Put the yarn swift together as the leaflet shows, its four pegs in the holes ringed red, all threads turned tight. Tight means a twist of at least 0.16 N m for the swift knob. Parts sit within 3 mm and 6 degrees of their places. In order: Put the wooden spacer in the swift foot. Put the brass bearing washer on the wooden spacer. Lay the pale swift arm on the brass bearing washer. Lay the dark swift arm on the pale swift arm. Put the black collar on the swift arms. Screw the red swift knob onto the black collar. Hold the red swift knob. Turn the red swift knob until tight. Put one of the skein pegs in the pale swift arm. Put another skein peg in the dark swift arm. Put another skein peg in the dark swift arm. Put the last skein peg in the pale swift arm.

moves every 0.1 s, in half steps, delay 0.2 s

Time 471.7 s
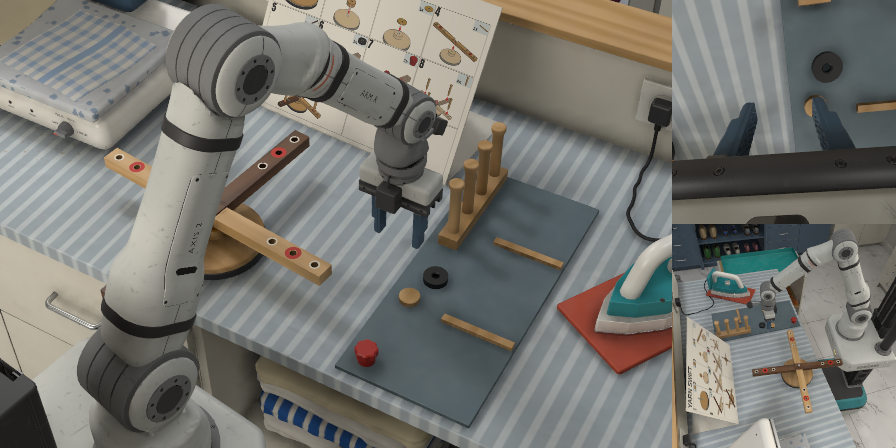C544 R521789540499600500585500448053e469670490

R536516487
R513506494
R503500498500500500500
hold
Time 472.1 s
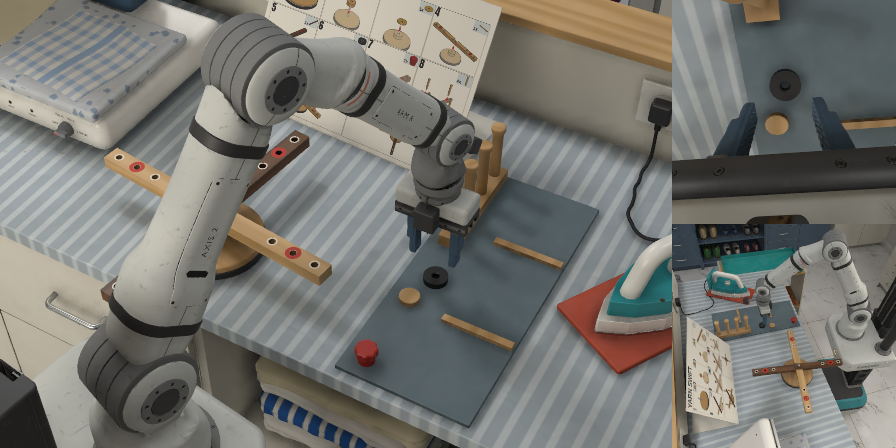C544 R532794536500600500586500450053e478674492

R500500500
R500510503
R501526504
R504540505
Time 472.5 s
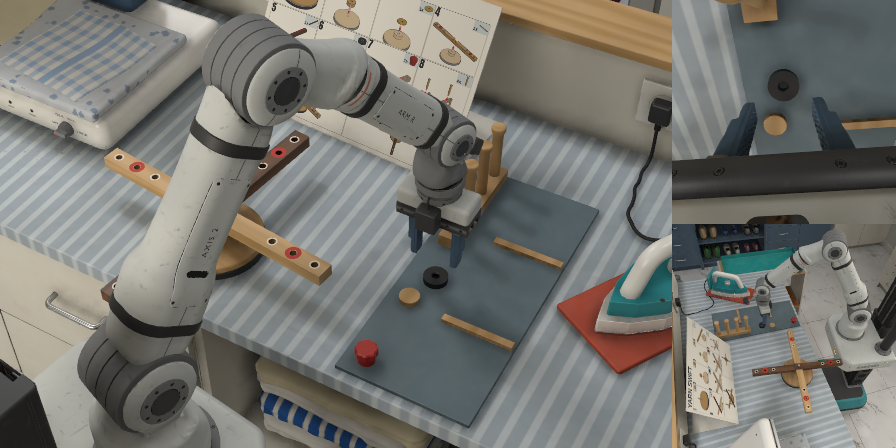C544 R532794536500600500586500450053e478674492

R504548505
R501548502
R500540500
R500528500
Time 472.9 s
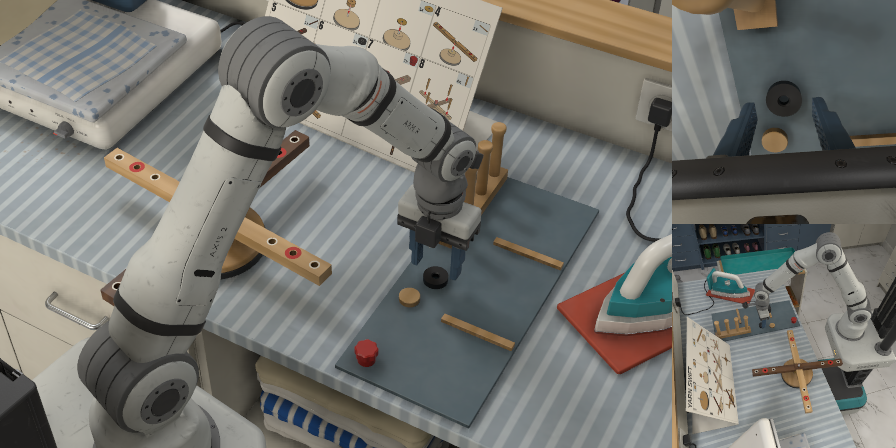C544 R532804537500600500587500450053e483678496

hold
R500502500
hold
hold
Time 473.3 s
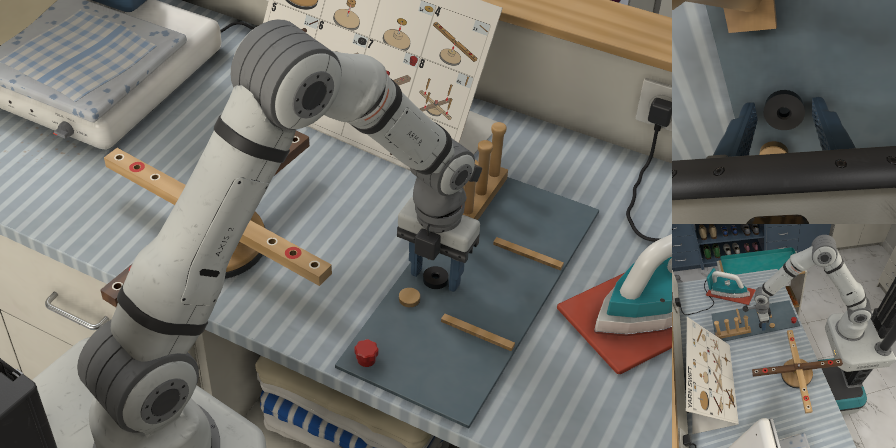C544 R532808537500600500586500450053e484680497

R500500500500500500460
R500500500500500500460
R500500500500500500460
R500500500500500500460
R500500500500500500460
hold
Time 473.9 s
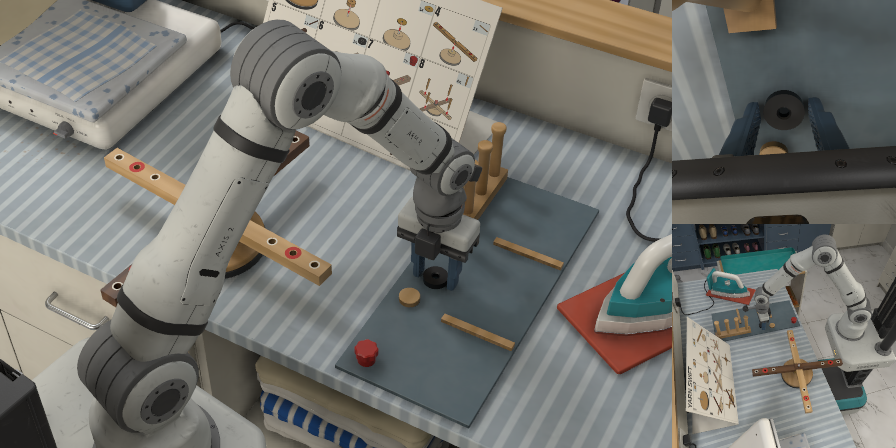C544 R532808537500600500586500450038e484680497

R500486500
R500464500
R497436500500498500500
R494410499500490500500
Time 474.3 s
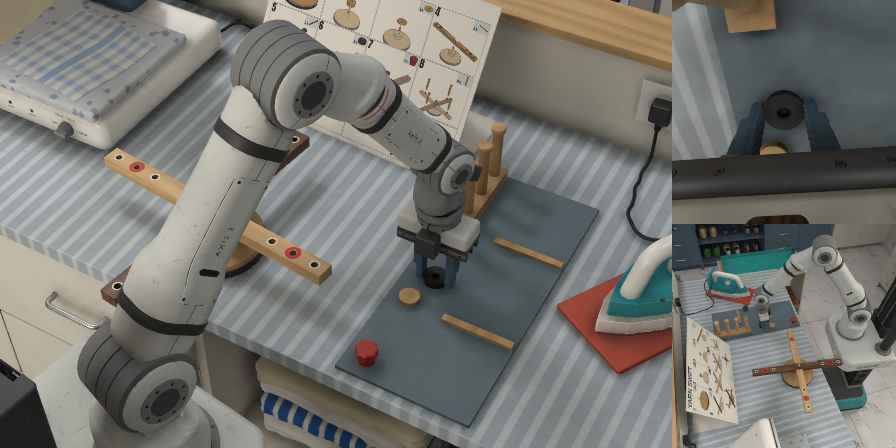C544 R532807537500600500586500450037e484680497

R477402506500484500500
R449412513500480500500
R421438522498478501500
R403468529498478501500
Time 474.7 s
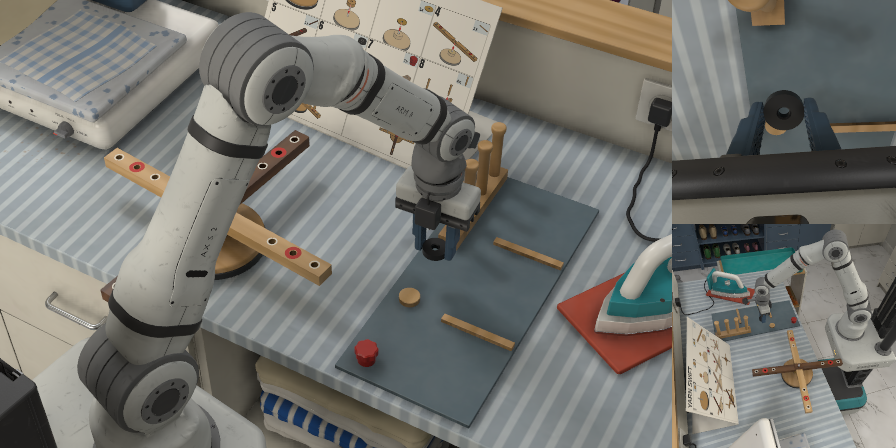C544 R530790538500600500589500455037e475673491

R392490532498480501500
R390498532501480502500
R388500530501478502500
R388502530501478502500
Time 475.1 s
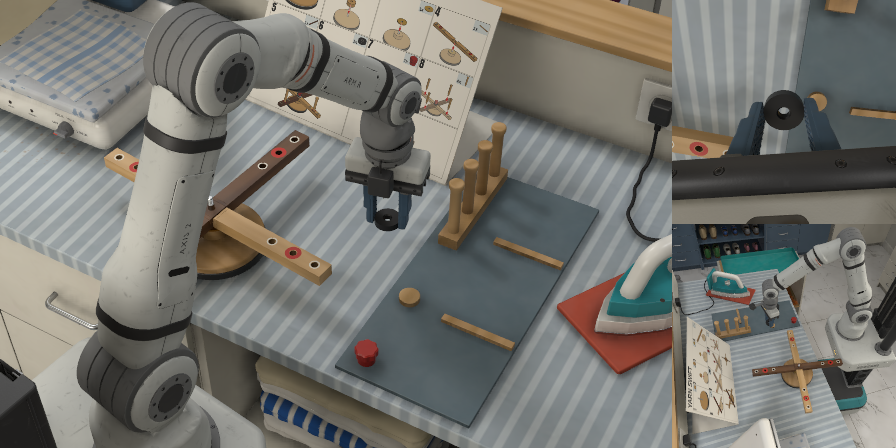C544 R511782543501600499595499470037e462667487

R388504533501478502500
R388502533501478502500
R387502531498478501500
R387502531498478501500
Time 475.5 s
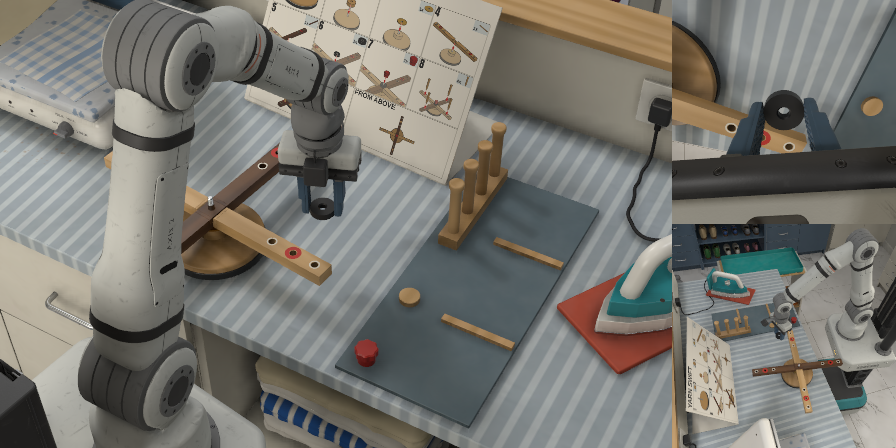C544 R488782549501600500599499485037e452664486

R390502532501480502500
R394502531501480502500
R408502525501482502500
R428502522500486503500
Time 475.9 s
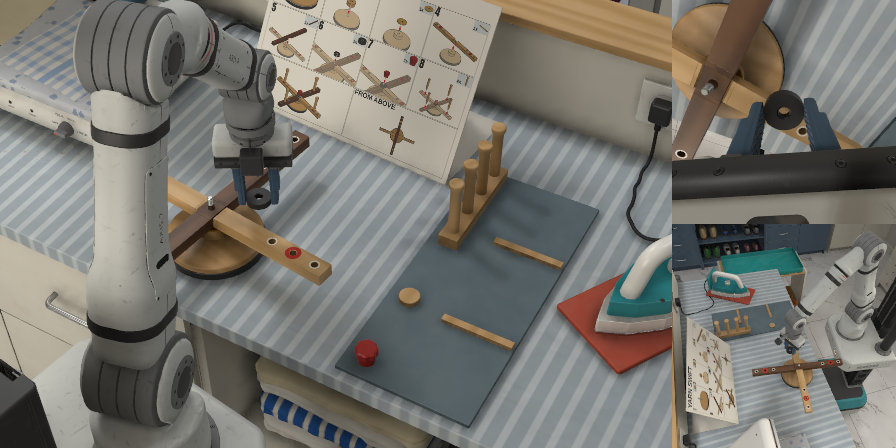C544 R461782556501600500600499503037e443664487

R456502515500492503500
R482500507
R496500501
hold
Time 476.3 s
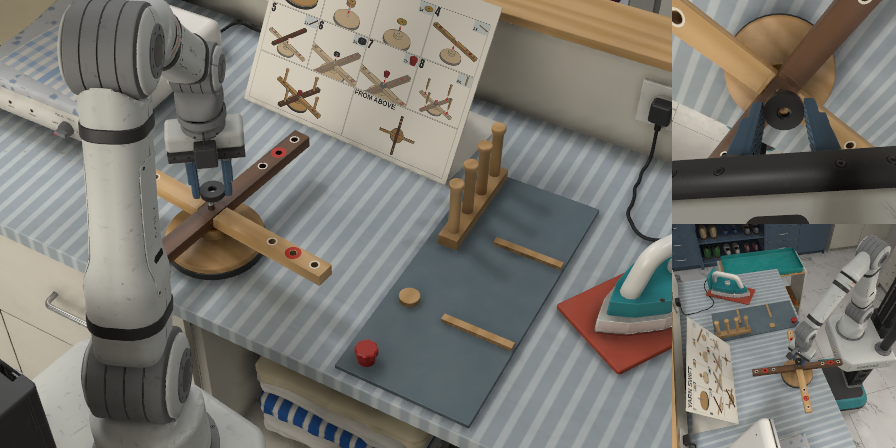C544 R449782560500600500599500511037e441664489

hold
R500504500500498500500
R500510500
R500516500
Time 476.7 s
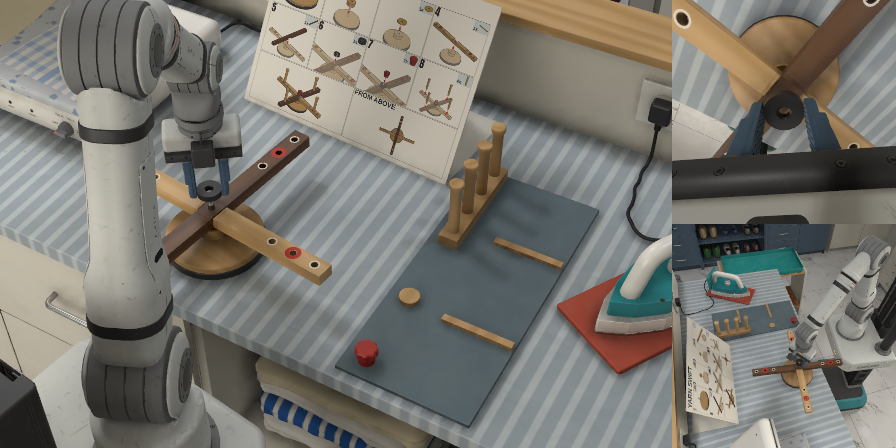C544 R448782560500600500599500512037e440664489

R500520503
R500522500
R500524500
R500522500
